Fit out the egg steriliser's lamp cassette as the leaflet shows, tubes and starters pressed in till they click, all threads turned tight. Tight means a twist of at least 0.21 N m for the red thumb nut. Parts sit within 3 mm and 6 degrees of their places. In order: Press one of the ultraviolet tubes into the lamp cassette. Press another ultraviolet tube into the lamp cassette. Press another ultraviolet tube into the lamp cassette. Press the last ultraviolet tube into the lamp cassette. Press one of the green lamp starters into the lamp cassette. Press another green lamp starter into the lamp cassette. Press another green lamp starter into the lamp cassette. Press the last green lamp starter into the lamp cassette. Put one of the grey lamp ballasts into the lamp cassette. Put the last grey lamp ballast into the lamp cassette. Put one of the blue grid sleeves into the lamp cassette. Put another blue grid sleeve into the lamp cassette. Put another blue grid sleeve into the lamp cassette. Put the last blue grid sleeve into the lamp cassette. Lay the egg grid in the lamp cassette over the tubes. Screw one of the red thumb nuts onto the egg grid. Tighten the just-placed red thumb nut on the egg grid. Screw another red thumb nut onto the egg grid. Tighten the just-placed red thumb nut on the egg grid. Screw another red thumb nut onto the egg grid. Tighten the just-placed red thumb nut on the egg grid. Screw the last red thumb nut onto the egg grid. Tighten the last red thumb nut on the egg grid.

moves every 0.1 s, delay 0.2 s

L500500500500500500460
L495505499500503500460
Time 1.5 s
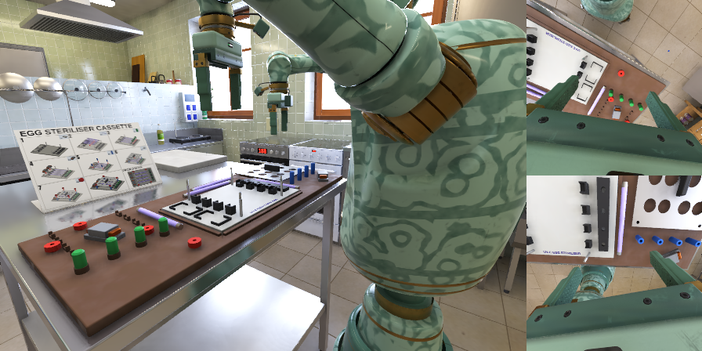C515 R514523482500600500536500593110e578462516 L481500386500600500465500406110e485455314

L485513497500508500460
L473522495500515500460
R500499499 L461530493500522500460
L455535492500528500481
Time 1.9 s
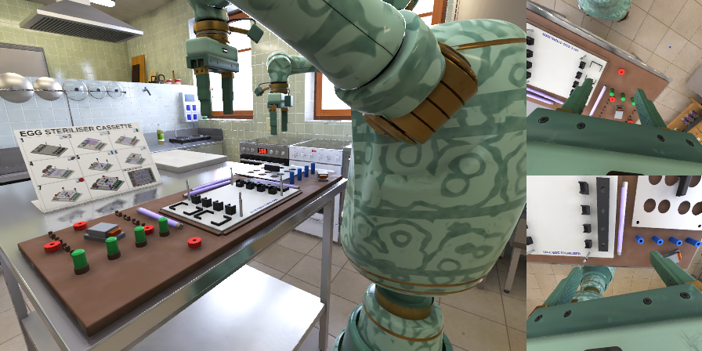C515 R514523482500600500536500593110e578462516 L477504385500600500458500409053e483457314

L452537492500532500500
L451537492500534501500
L450538492500535501500
L452539492500535501500
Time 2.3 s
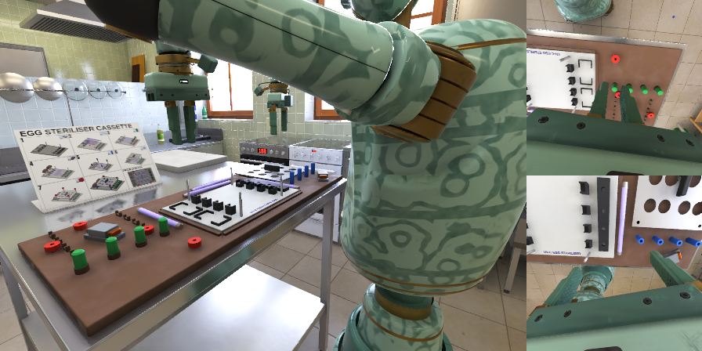C515 R514523481499600500536500593110e578462516 L458518381501600500425501434020e476473312

L453541492500535501500
L457543493501533501500
L460544494501529501500
L468538495500523501500
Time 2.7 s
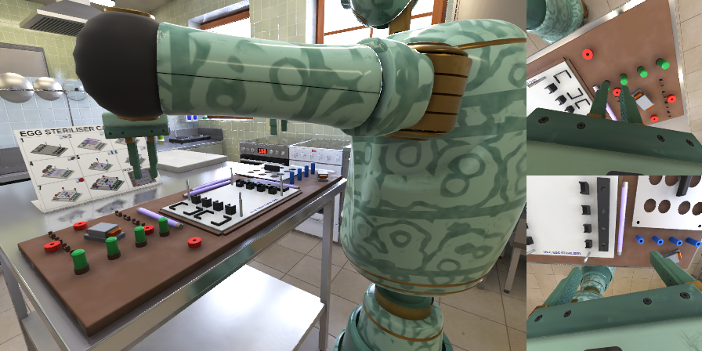C515 R514523481499600500536500593110e578462516 L438535377501600500403501478020e472490314

L478529497500516502500
L488517499500509502500
L495506500
L499500500
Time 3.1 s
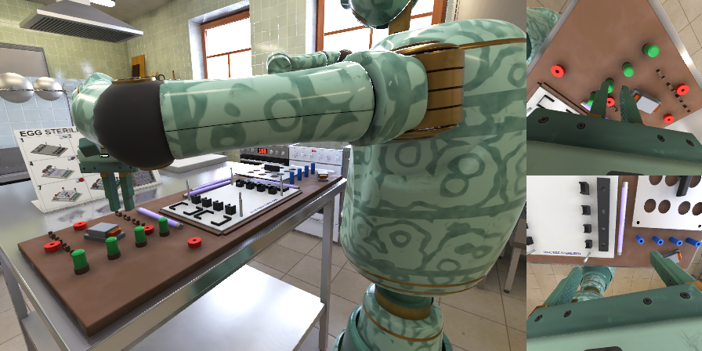C515 R514523482500600500536500593110e578462516 L426550374500600500400500507020e471503318

hold
hold
hold
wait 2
L500498500
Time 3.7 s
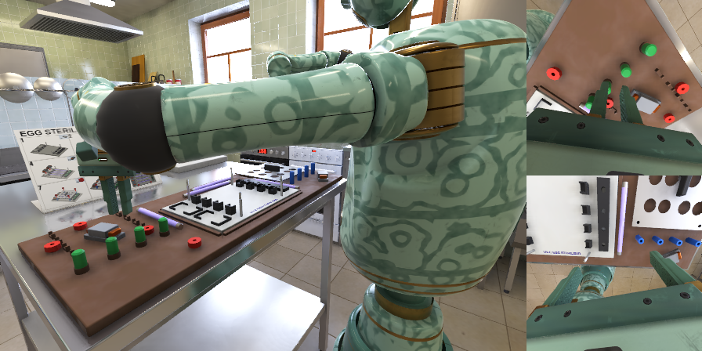C515 R514523482500600500536500593110e578462516 L426550374500600500400500508020e471504319

hold
L501499500
hold
B500500499
B501500492
B502500480
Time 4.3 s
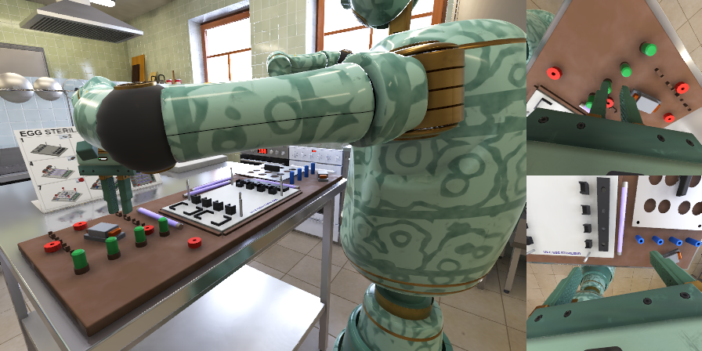C515 R514523482500600500536500593110e578462516 L426550374499600500400500508020e471504319

B504499466
R501500501 B505499454
B507499442
B508499433
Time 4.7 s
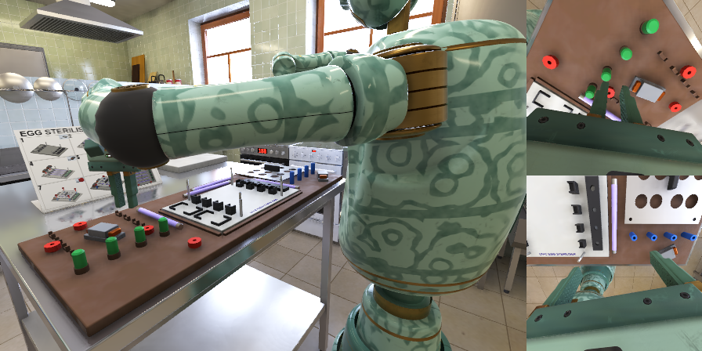C515 R520523486500600500543500590110e584462516 L424550385499600500401500515020e467504325

B509498427
B509498423
B509498421
B508499422
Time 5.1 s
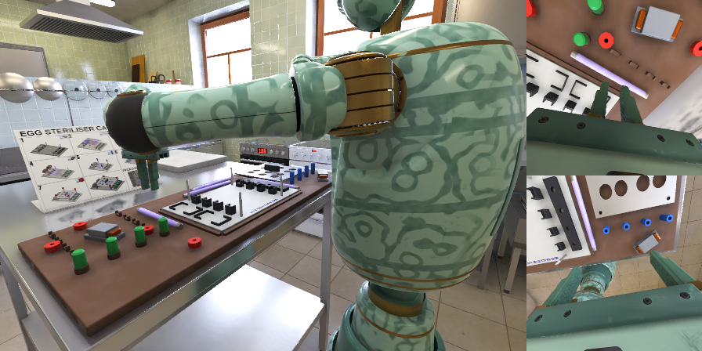C515 R538523499500600500559500580110e606462516 L425550419500600500406500534020e456504350

B508499426
B508499433
B507499442
B505499452
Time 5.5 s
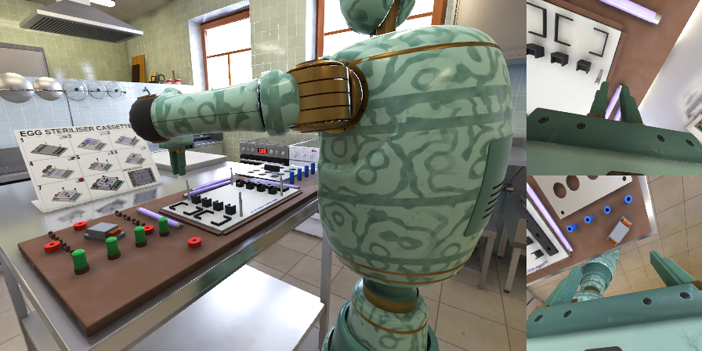C515 R562523508500600500576500565110e632462510 L433550455499600500416500554020e448504381

B504499464
B503499477
hold
hold
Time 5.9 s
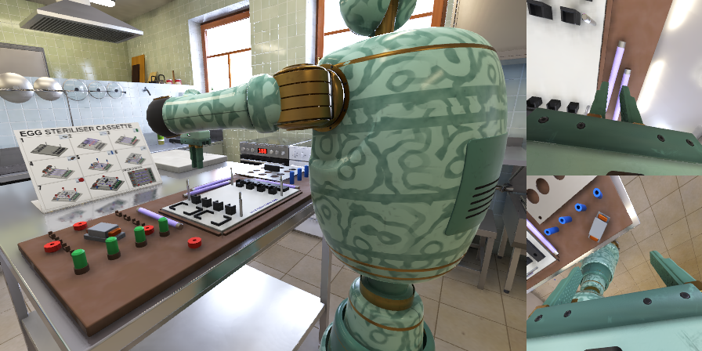C515 R576523511499600500583500555110e647462503 L442550475499600500423500564020e447504402

hold
hold
hold
L501501500
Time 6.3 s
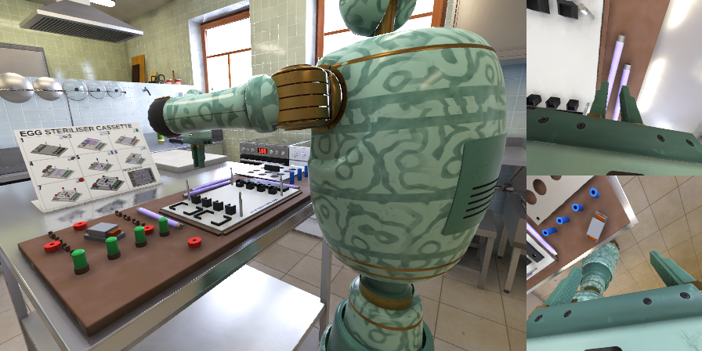C515 R576523511500600500584500555110e649462502 L442550476499600500424500565020e447504404

L501511500
L502523500
L503532500
L503534500
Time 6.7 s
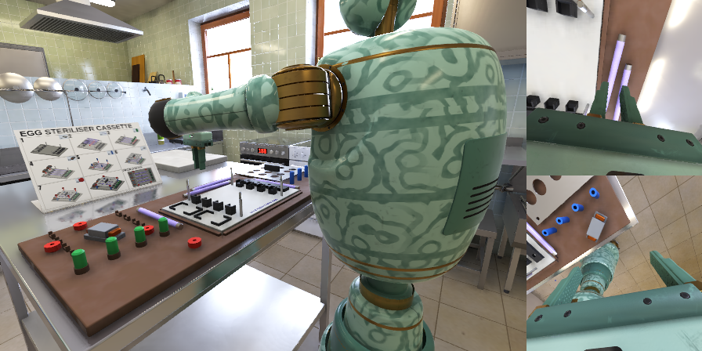C515 R577523511500600500584500555110e649462502 L442553476499600500424500565020e447505404

L502528500501501500500
L501521500
L501516500
L501515499
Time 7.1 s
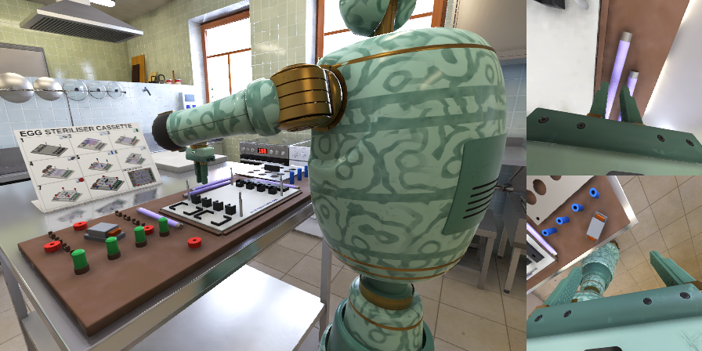C515 R577523511500600500584500555110e649462502 L443566476499600500424499565020e448512404

L501514500
L500513500
L500508500
L500502499
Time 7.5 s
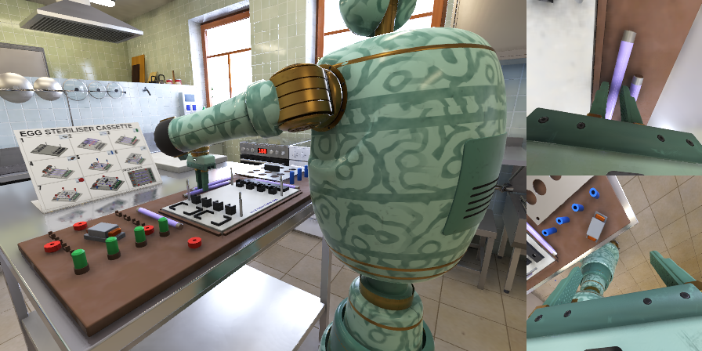C515 R577523511500600500584500555110e649462502 L443572476499600500424499565020e449516404

hold
hold
L500500500500500500480
hold
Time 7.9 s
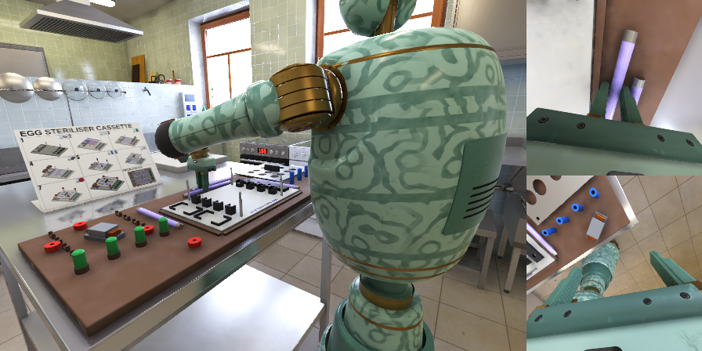C515 R577523511500600500584500555110e649462502 L443574476499600500424499565020e449517404

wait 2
L500498499
L500488499
L501475499500499500500
L503460497500498500500
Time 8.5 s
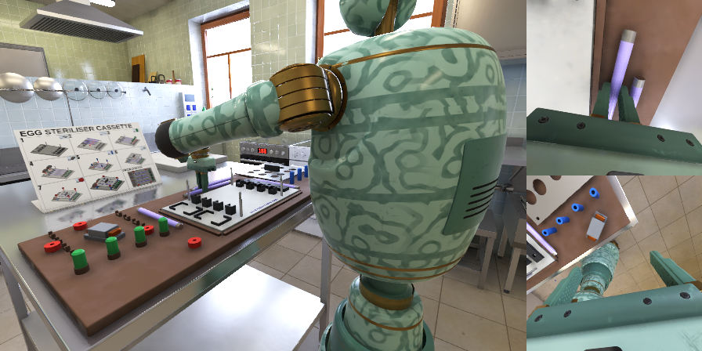C515 R577523511500600500584500555110e649462502 L443574476499600500424499565014e449517404

L506452492500498500500
L511454484499497499500
L517464476499497499500
L522479468499497499500
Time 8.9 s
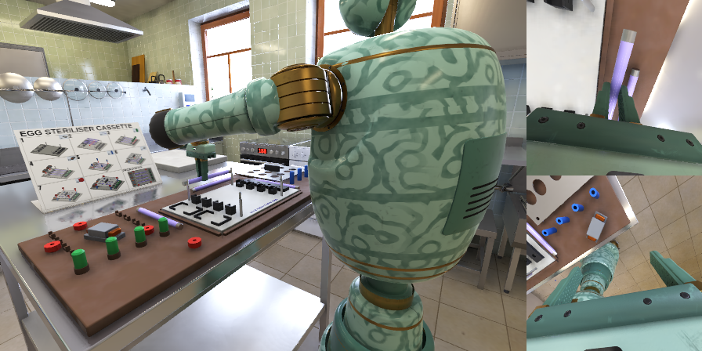C515 R577523511500600500584500555110e649462502 L445557474499600501423499564014e446507401

L525492464499497499500
L523503468499498499500
L517507477
L509506488
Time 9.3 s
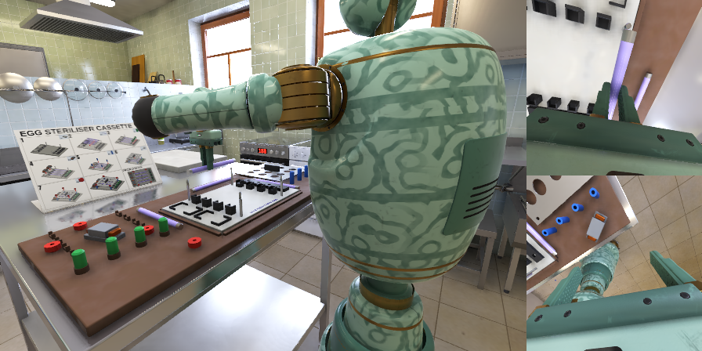C515 R577523511500600500584500555110e649462502 L453549463499600501420499561014e442503393

L503502495
L501500499500499500500
hold
hold
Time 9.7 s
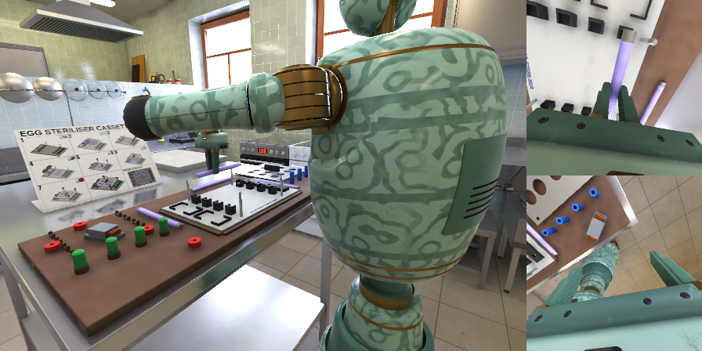C515 R577523511500600500584500555110e649462502 L458552458500600500420500560014e441504388

L500510499
L500521499500501500500
L500527499
L500526500
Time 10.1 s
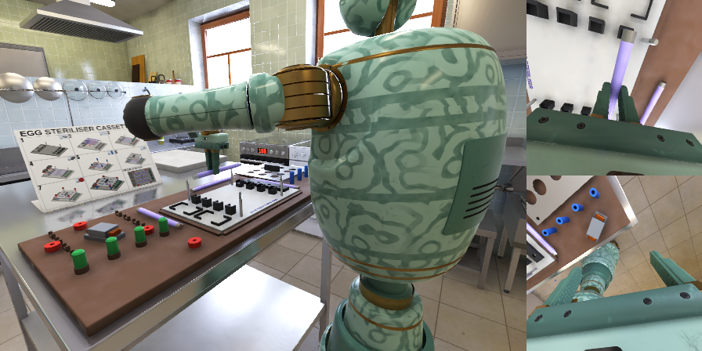C515 R577523511500600500584500555110e649462502 L458553458500600500419500559014e441504388

L500520500
L501514500
L501511499
L500511499
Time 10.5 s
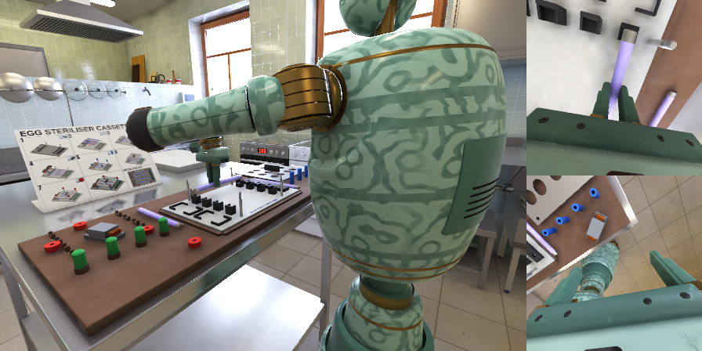C515 R577523511500600500584500555110e649462502 L458563458500600500420500560014e442510388

L500511500
L501512500
hold
L501512500
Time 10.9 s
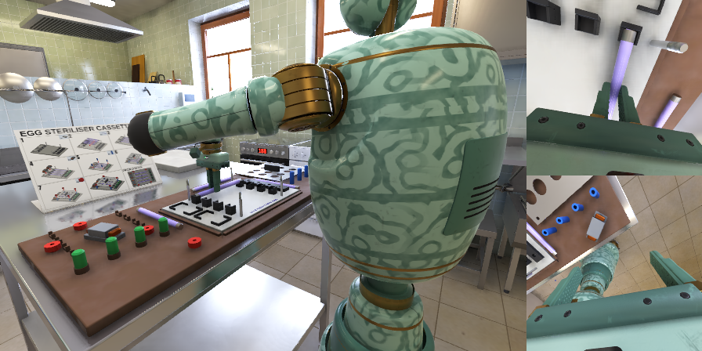C515 R577523511500600500584500555110e649462502 L458567457499600500420499560015e442512387

hold
hold
L501506500
L501501500
L501498500
